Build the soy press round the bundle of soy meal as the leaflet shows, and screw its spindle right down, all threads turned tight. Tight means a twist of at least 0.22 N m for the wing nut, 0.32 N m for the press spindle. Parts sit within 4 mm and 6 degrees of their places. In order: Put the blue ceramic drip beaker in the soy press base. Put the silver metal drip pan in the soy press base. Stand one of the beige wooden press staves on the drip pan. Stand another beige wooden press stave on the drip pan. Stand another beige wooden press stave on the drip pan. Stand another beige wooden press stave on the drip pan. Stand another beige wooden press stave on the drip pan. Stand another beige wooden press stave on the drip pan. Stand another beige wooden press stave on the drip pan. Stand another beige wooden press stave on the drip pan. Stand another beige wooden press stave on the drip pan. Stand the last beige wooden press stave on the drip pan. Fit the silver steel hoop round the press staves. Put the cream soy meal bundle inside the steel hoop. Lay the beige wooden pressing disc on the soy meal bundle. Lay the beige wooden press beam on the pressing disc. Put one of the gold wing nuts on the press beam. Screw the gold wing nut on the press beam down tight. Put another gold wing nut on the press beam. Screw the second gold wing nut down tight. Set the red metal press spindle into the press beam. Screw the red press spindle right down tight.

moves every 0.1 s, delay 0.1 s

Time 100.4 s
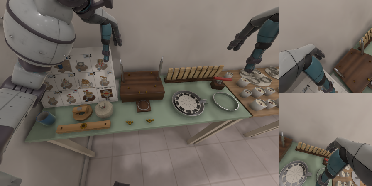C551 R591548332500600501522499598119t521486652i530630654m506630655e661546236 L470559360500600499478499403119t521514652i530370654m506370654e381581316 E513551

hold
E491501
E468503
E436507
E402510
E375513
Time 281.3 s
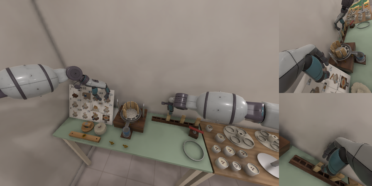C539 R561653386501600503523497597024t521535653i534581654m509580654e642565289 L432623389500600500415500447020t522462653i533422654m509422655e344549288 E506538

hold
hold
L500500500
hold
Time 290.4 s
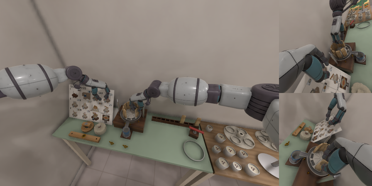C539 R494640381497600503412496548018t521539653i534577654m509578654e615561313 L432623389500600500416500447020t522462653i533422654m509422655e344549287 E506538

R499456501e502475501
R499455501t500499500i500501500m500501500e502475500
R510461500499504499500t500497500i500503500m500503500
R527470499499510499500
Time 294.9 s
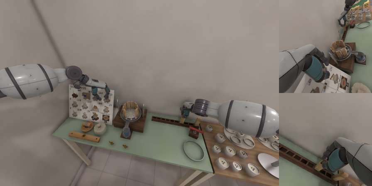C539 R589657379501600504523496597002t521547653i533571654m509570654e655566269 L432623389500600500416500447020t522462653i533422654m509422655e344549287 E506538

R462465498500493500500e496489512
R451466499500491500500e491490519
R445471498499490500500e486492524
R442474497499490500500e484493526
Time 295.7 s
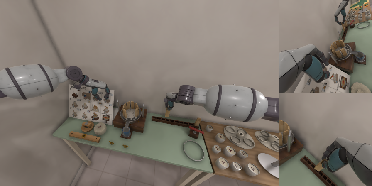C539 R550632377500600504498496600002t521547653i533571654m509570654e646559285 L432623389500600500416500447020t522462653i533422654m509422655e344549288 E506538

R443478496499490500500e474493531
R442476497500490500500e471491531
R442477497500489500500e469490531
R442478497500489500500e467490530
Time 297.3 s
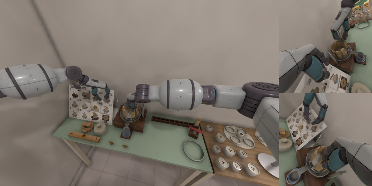C539 R487634374498600504459496591002t521547653i533571654m509570654e609563316 L432623389500600500416500447020t522462653i533422654m509422655e344549287 E506538

hold
hold
Rt501519493
hold
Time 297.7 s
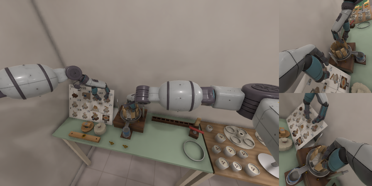C539 R487635374498600504459496591002t521547653i533571654m509570654e609564316 L432622389500600500416500447020t522462653i533422654m509422655e344549287 E506538

hold
R501500501500499500500
R503500501501497499500
R503501501501497499500
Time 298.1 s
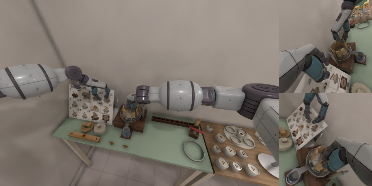C539 R487635374498600504458495591002t521547653i533571654m509570654e610564316 L432622389500600500416500447020t522462653i533422654m509422655e344549287 E506538

R501503501500498500500
R500505501
R500506500
R500506500
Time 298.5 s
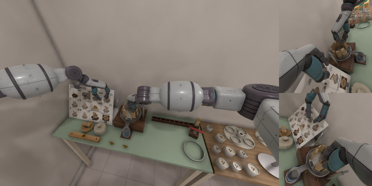C539 R487637375499600505456495590002t521547653i533571654m509570654e610564316 L432622389500600500416500446020t522462653i533422654m509422655e344549287 E506538

R501505500
R501505500
R500505500
R500506500
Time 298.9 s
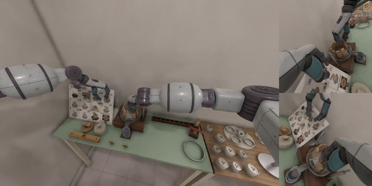C539 R488639375499600505456495590002t521547653i533571654m509570654e610565315 L432622389500600500416500447020t522462653i533422654m509422655e344549287 E506538

R500506500
R500506500
R500505500
R500505500
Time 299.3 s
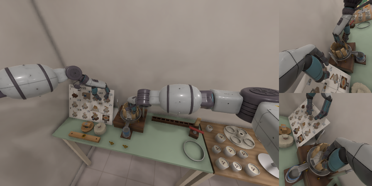C539 R488641375499600504456495590002t521547653i533571654m509570654e610567315 L432622389500600500416500447020t522462653i533422654m509422655e344549287 E506538

R500506500
R500505500
hold
hold
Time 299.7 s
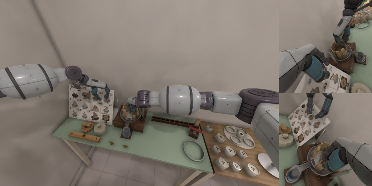C539 R487643375499600505456495590002t521547653i533571654m509570654e610568315 L432622389500600500416500447020t522462653i533422654m509422655e344549287 E506538

R500500501
hold
hold
hold
R500500500
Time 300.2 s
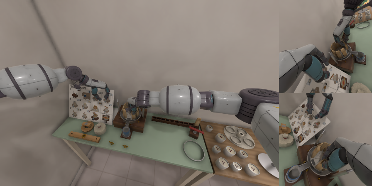C539 R487643375499600504456495590002t521547653i533571654m509570654e610568315 L432622389500600500416500447020t522462653i533422654m509422655e344549287 E506538

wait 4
Rt500510497i499495499m500495498
Rt500501500i500499500m500499500
Rt500499500i500501500m500501500
hold
Rt500500499i500501499m500501499
Rt500499500i500501500m500501500
Rt500495500i500505500m500505500
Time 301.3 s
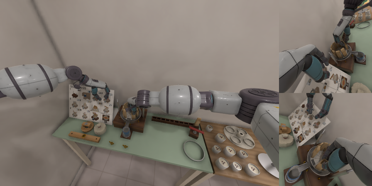C539 R487643375499600505456495590007t521545653i533572654m509572654e610568315 L432622389500600500416500446020t522462653i533422654m509422655e344549287 E506538

Rt500492500i500507500m500506500
Rt500494500i500505500
Ri500501500
R500496500t501500500
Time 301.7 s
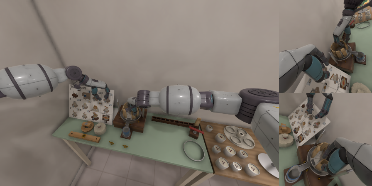C539 R487643375499600505456495590019t521538653i533579654m509578654e610568315 L432622389500600500416500447020t522462653i533422654m509422655e344549287 E506538

R500490499
R502478500t501498500i500502500m500503500
R504465500e506479500
R514456500500502500500t500498500m500502500e513472497
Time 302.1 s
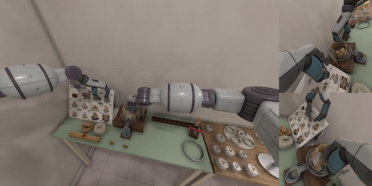C539 R488636375499600505456495590021t522537653i533579654m509579654e610566315 L432622389500600500416500447020t522462653i533422654m509422655e344549287 E506538

R528454499500505500500e524471490
R544464499499507500500e533478481
R556479499499508500500e540486473
R563496499499509500500e542494468
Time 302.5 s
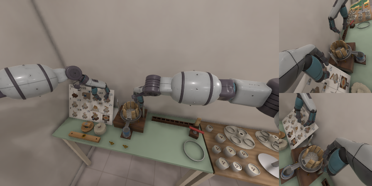C539 R499620374499600505461495592023t522536653i533580654m509580654e620555311 L432622389500600500416500447020t522462653i533422654m509422655e344549287 E506538

R564508499499510500500e540501465
R563511500500510500500e537503464
R562514500500510500500e535503463
R562518498499510499500e532505463
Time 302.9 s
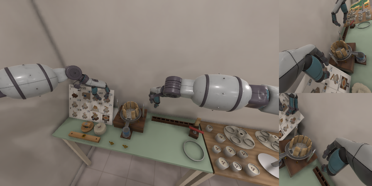C539 R525621374499600505474494597024t522536653i533580654m509580654e637554296 L432622389500600500416500446020t522462653i533422654m509422655e344549287 E506538

R563515499499509499500e529503463
R563514500500509500500e527501462
R563518499500510500500e525503463
R562515499500510500500e522502464
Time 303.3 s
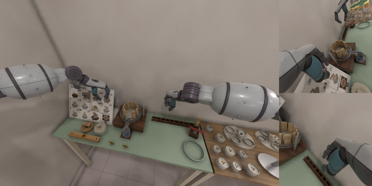C539 R555629374499600505490495599024t522536653i533580654m509580654e650556280 L432623389500600500416500447020t522462653i533422654m509422655e344549287 E506538

R562515499499510499500e520501465
R562515499500509499500e517500466
R562516499500509500500e515500468
R562518499500510500500e513501470
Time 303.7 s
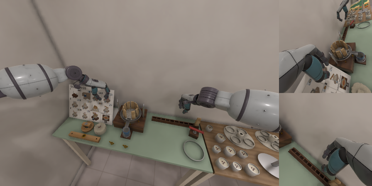C539 R582635374500600504504496600024t522536653i533580654m509580654e659557265 L432622389500600500416500446020t522462653i533422654m509422655e344549287 E506538

R561519499500510500500e511502473
R558521499500509500500e509502477
R555527499500508500500e506504482
R543526500500507499500
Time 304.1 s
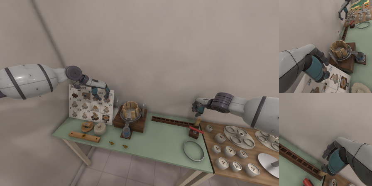C539 R604643373500600504516496599024t522536653i533580654m509580654e664557253 L432622389500600500416500447020t522462653i533422654m509422655e344549287 E506538

R525522500
R510518499500502499500
R502508500
hold
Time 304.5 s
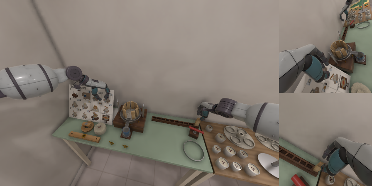C539 R617653373501600503523497597024t522536653i533580654m509580654e664560250 L432623389500600500416500447020t522462653i533422654m509422655e344549287 E506538

hold
hold
hold
hold
R500507500
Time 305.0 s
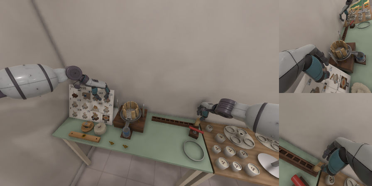C539 R617653373501600504523496597024t522536653i533580654m509580654e664560250 L432622389500600500416500446020t522462653i533422654m509422655e344549287 E506538

R500514499t500501500m500499500
R500518499t500505500i500496500m500495500
R499516499501500501500
R499510500t500504500m500495500
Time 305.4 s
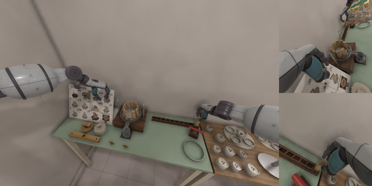C539 R617658373501600503523496597021t522537653i533579654m509579654e664562251 L432623389500600500416500447020t522462653i533422654m509422655e344549287 E506538

Rt500504500i500496500m500495500
Rm500495500
Rt500504500i500496500m500495500
Rt500504500i500496500m500495500
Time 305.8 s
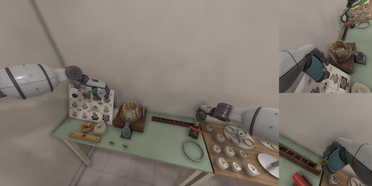C539 R617660373500600504523496597011t522542653i533575654m509573654e663563251 L432622389500600500416500447020t522462653i533422654m509422655e344549287 E506538

Rt500504500i500496500m500495500
Rt500499500i500496500m500500499
Rt500504499i500499500m500498499
Rt501512496i499496498m499494497
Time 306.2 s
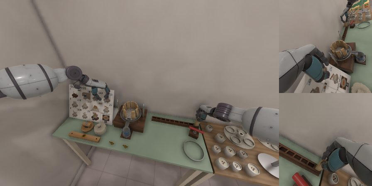C539 R617660373500600504523496597005t522544654i533570655m509569655e664563251 L432623389500600500416500447020t522462653i533422654m509422655e344549287 E506538

Rt502520493i499493497m499490496
Rt502522492i498491496m499489495
hold
hold
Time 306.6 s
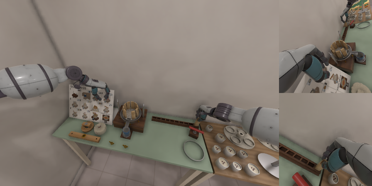C539 R617660373500600504523496597003t522546653i534570654m509568654e664563251 L432623389500600500416500447020t522462653i533422654m509422655e344549287 E506538

R500491500t502520493
R498482500
R487470500e502488500
R473464499e500488506
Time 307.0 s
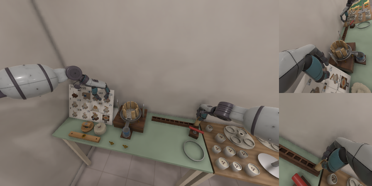C539 R616656373500600505523495597002t522546653i533570654m509568654e664562250 L432622389500600500416500447020t522462653i533422654m509422655e344549287 E506538

R459462500e497491512
R448466500e493495520
R442469501499499500500e490496527
R441474500e487498532
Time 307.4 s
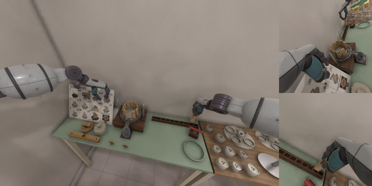C539 R601641373500600505523495597002t522546653i533570654m509568654e663558255 L432622389500600500416500447020t522462653i533422654m509422655e344549287 E506538

R440474500e485498535
R440474500e482498537
R440475500e479497539
R440475500e475496541
